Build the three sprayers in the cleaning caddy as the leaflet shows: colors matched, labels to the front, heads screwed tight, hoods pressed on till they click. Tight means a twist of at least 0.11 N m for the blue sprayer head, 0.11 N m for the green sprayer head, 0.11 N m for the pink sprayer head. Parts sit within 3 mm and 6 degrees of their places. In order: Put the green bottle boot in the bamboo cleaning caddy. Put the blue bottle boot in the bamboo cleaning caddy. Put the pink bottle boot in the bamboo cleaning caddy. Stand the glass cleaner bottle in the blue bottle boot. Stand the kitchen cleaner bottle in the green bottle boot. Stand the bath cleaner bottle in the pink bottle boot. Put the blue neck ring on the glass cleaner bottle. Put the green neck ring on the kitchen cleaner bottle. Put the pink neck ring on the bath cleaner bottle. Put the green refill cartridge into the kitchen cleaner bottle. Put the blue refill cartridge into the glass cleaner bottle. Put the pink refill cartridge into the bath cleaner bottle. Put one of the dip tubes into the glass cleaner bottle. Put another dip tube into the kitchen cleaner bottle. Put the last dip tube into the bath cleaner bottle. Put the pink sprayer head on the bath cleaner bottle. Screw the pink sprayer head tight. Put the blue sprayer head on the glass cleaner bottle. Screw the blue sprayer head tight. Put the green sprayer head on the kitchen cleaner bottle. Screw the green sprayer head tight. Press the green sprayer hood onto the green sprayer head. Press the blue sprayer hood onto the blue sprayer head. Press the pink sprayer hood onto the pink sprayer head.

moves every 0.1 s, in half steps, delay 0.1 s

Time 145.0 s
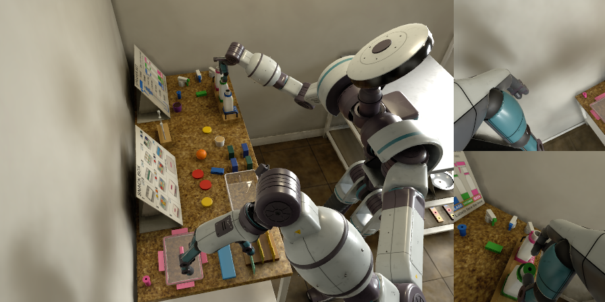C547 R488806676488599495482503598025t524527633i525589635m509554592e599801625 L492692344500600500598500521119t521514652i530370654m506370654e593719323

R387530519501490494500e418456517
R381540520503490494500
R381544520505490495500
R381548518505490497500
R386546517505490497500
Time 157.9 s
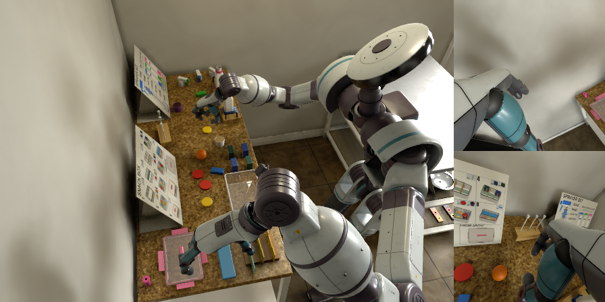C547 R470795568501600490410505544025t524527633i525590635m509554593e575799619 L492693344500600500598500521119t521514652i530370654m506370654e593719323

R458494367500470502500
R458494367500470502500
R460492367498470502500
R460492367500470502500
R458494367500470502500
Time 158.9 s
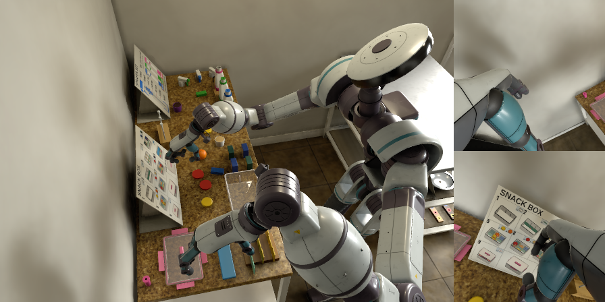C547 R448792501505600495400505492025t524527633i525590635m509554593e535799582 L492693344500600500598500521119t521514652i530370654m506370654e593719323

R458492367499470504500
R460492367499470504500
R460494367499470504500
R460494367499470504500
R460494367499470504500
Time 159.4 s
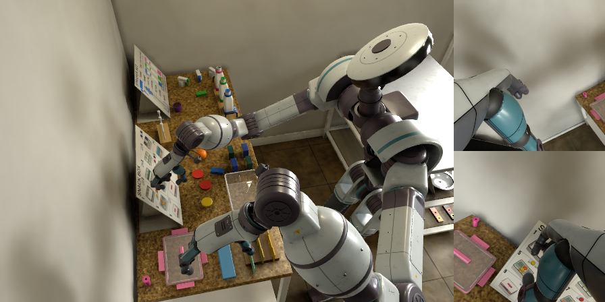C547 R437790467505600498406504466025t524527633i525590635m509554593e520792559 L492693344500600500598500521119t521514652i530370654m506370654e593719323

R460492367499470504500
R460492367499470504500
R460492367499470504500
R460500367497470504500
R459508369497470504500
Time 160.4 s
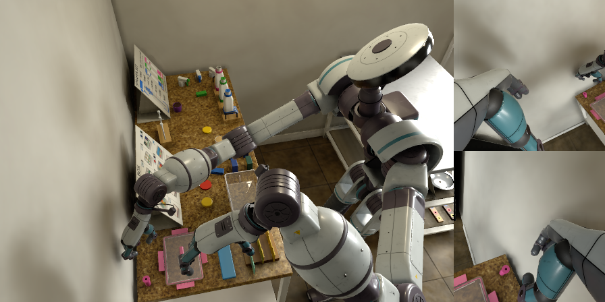C547 R418801404503600501435503424025t524527633i525590635m509554593e507766508 L492693344500600500598500521119t521514652i530370654m506370654e593719323

R488610465495492503500e498474473
R491598482e501488480
R494584489e503494482
R499568494e502498486
R498552498e502498488
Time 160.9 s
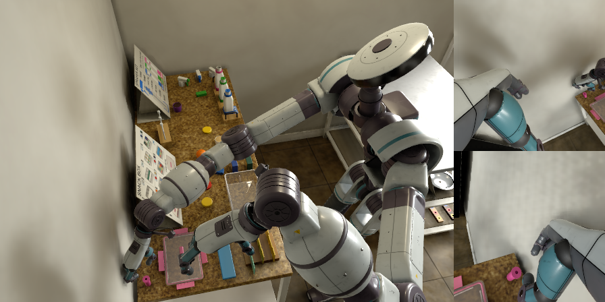C547 R415826396501600500439501421025t524527633i525590635m509554593e507758500 L492693344500600500598500521119t521514652i530370654m506370654e593719323

R498530500e501498492
Re501500496
R500502500500498500500
hold
hold
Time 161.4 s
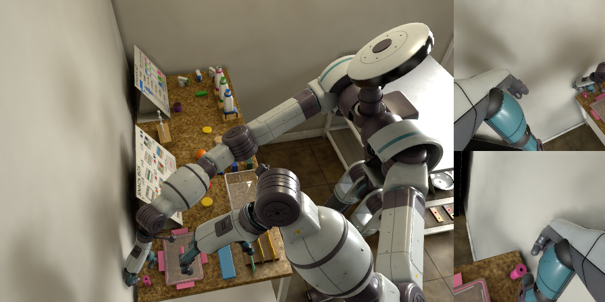C547 R415831396501600500439500421025t524527633i525590635m509554593e507758498 L492692344500600500598500521119t521514652i530370654m506370654e593719323

hold
hold
R500518500500502500500t500502500i500498500
R502534500t500501500i500499500e504502490
R502544498t500503499i500497499m500500498e504500487
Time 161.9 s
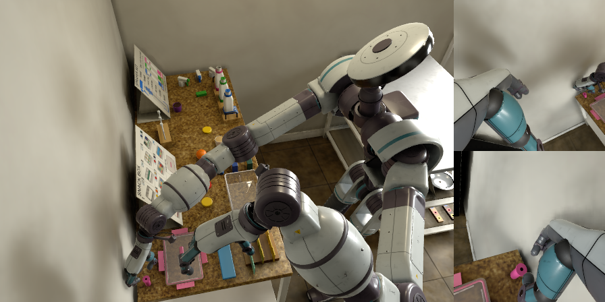C547 R415833396501600500439501421024t524528633i525589635m509554593e508758497 L492692344500600500598500521119t521514652i530370654m506370654e593719323

R498536500t500502500i500498500m499500500e505498483
R500530500t500501500i500498500e510502479
R500522500m500500501e511502484
R500512500i500499500e506502491
Re503502496
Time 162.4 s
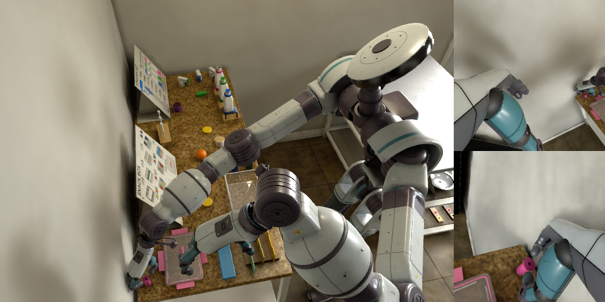C547 R415841396501600500439501421020t524530633i525587635m508554593e510758492 L492693344500600500598500521119t521514652i530370654m506370654e593719323

hold
R500500500
Rt500501500i500499500
Rt500505500i500495500
hold
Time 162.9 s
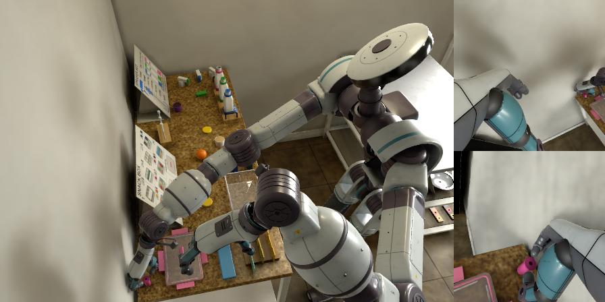C547 R415842396501600500439501421020t524530633i525586635m509554593e510758492 L492693344500600500598500521119t521514652i530370654m506370654e593719323

Ri500495500
Rt500502500i500495500
hold
Rt500502500i501495500
Rt500503500i501495500
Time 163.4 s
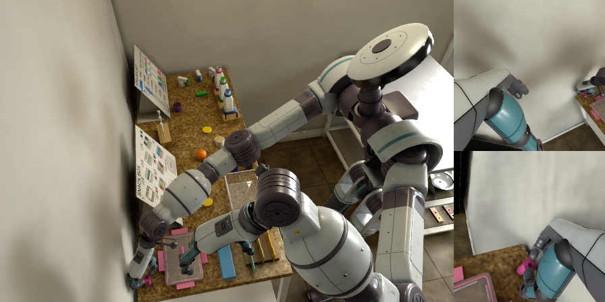C547 R415842396501600500439501421011t524535633i526578635m509554593e510758492 L492693344500600500598500521119t521514652i530370654m506370654e593719323

Rt500499500i500499500
R500500500t500501499i500499499m500500499
R500494500t500502498i500498498m500500496
R500474500t500504499i500497499e483486526
R501448506t501504499i501496499m500500496e470474548
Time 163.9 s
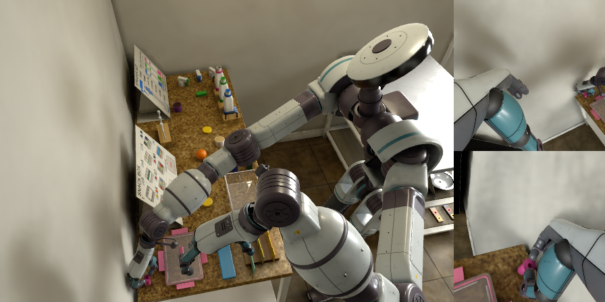C547 R415841396501600500438501421009t524536633i526576635m509554590e510758492 L492693344500600500598500521119t521514652i530370654m506370654e593719323

R507420519t501505499m500500496e459472584
R516404539t501506498i501495498m500500496e454472614
R529406568t501507497m500500496e453474644
R539414594498500498500m500500496e461474660
R546436613m500500496e474482666
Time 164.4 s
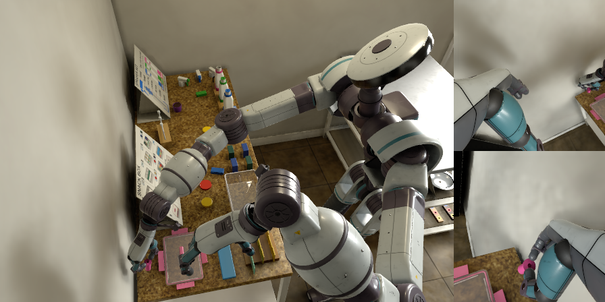C547 R419819406499600500438500421008t524536634i527575634m509554584e500751516 L492693344500600501598500521119t521514652i530370654m506370654e593719323

R549452620e489486658
R552470624m500501497e500492652
R550476626e512492646
R549484630501500496500e521494641
R547486632e528492637
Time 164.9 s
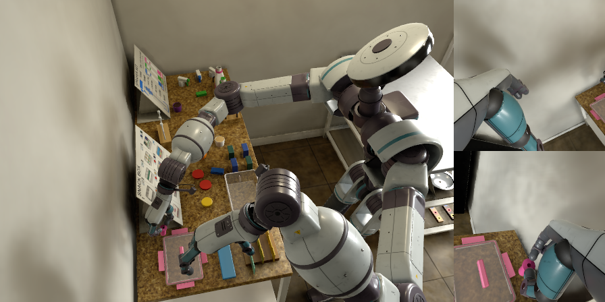C547 R432810437499600499438499421008t524536633i527575635m509555579e498748558 L492693344500600501598500521119t521514652i530370654m506370654e593719323

R545486631e534490632
R545486631501500496500e541488627
R543484631e550486624
R543486631e556482621
R540488633e561480616
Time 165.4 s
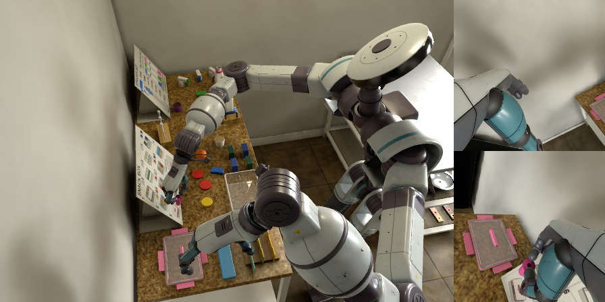C547 R444806470499600499438499422008t524536633i527575635m509556579e509745592 L492693344500600501598500521119t521514652i530370654m506370654e593719323

R538486632e568476613
R536486634e575474608
R536486634e580472603
R536486634e585470598
R534486634500502498500e588468592
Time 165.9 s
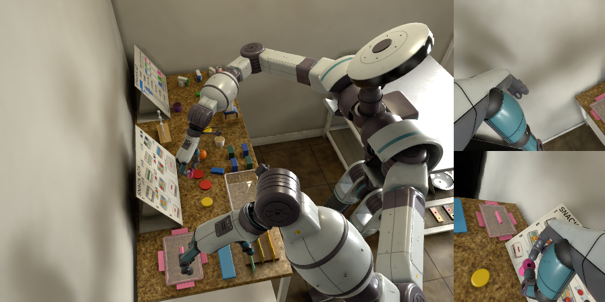C547 R454802504500600499438499422008t524536633i527575635m509556579e527739621 L492693344500600501598500521119t521514652i530370654m506370654e593719323

R532484635e593464585
R530486635
R528484637500500498500
R529488637
R528486637
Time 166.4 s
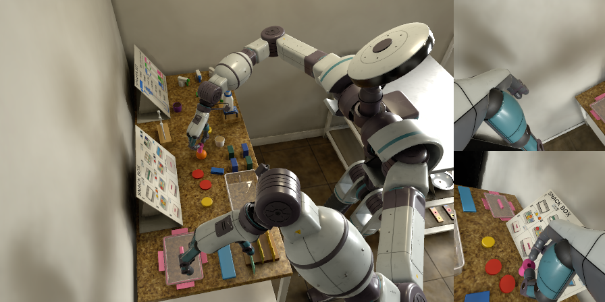C547 R463799538500600499437499422008t524536633i527575635m509556579e552731642 L492693344500600500598500521119t521514652i530370654m506370654e593719323

R524484636
R524486636
R522486636
R522488636
R519488637
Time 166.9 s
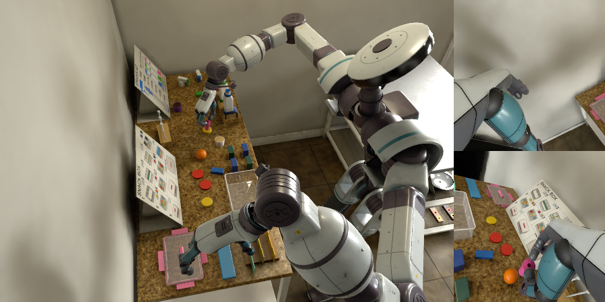C547 R470795573500600499437499422008t524536633i527575635m509556579e577721654 L492693344500600501598500521119t521514652i530370654m506370654e593719323

R520486635e568474518
R518486635500502498500
R516486635
R515486637
R515488637
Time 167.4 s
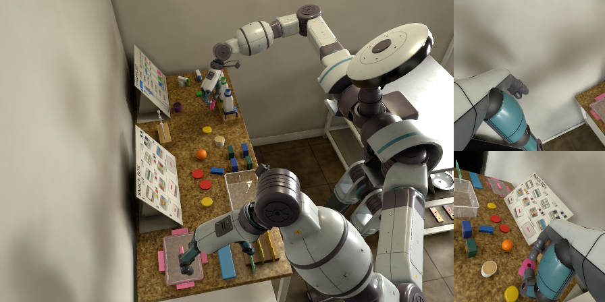C547 R475791608500600499437499422008t524536633i527575635m509556579e595713658 L492692344500600500598500521119t521514652i530370654m506370654e593719323

R513488636
R511488638e518502503
R509488635
R507486635
R507488635
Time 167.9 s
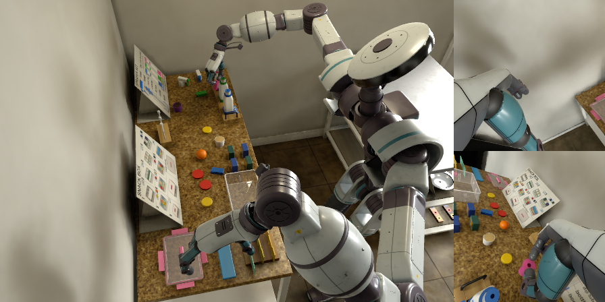C547 R479788643500600498437499422008t524536633i527575635m509556579e602712658 L492692344500600500598500521119t521514652i530370654m506370654e593718323

R505488637
R503488636
R502492634502502498500
R500496632
R500506622
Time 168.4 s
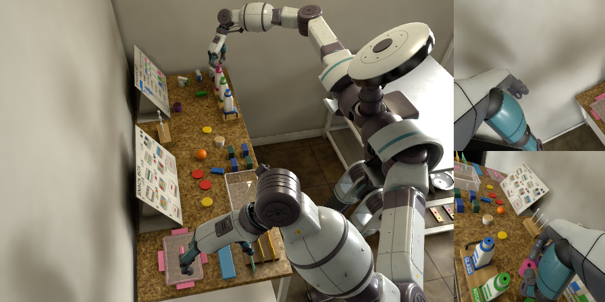C547 R481785679500600498437498423008t524536633i527575635m509556579e596714658 L492693344500600500598500521119t521514652i530370654m506370654e593719323

R498514607
R498526585
R497534564
R497538540
R497534520
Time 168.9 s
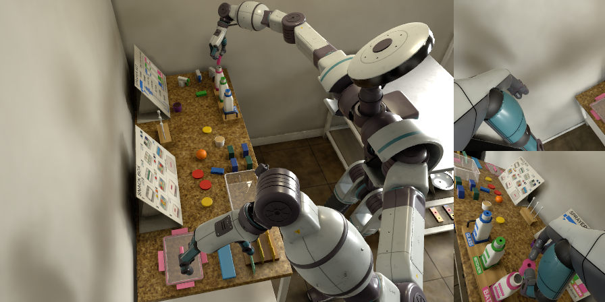C547 R481790702499600498437498423008t524536633i527575635m509556579e578720654 L492693344500600500598500521119t521514652i530370654m506370654e593719323

R499522506
hold
hold
hold
hold
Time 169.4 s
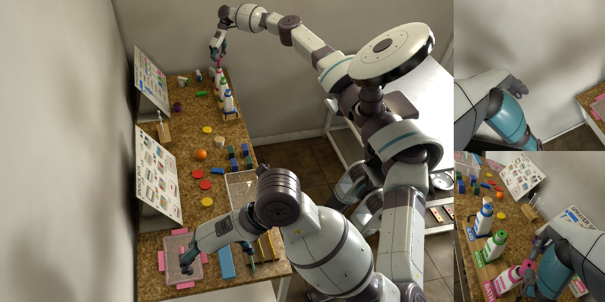C547 R481794704500600499436499423008t524536633i527575635m509556579e573723652 L492693344500600500598500521119t521514652i530370654m506370654e593718323

hold
R498500500t502507497i500496499
R498500500
hold
hold
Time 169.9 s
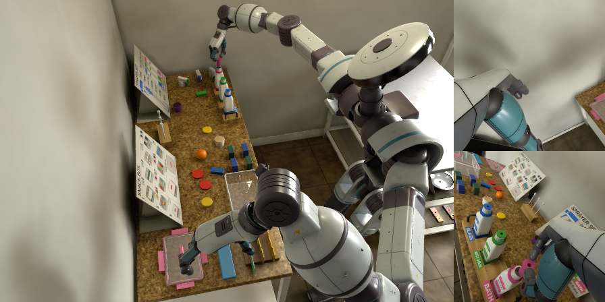C547 R481794703500600499436499423008t525537633i526576636m509556579e573723652 L492693344500600500598500521119t521514652i530370654m506370654e593719323

R498502500502500498500
R495502495506500489500
R491502492510502479500
R488504490513502474500
R488504490513502472500
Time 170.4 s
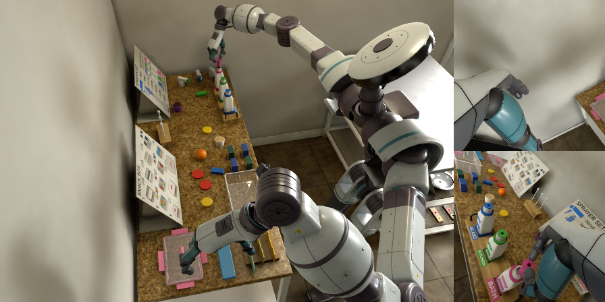C547 R480795703510599503436509424008t525537633i526576636m509556579e570723651 L492692344500600500598500521119t521514652i530370654m506370654e593718323

R488506490513502472500
R489506492513502474500
R493506495509500483500
R496506497
R502506500
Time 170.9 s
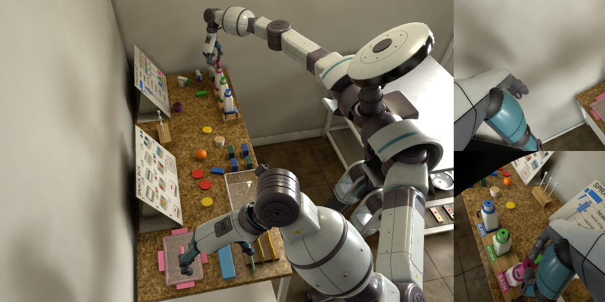C547 R479796701529595512439528426008t525537633i526576636m509556579e559725646 L492693344500600500598500521119t521514652i530370654m506370654e593718323

R502506500
R500506498
R496506497
R498504500495500503500
R502502502491500507500
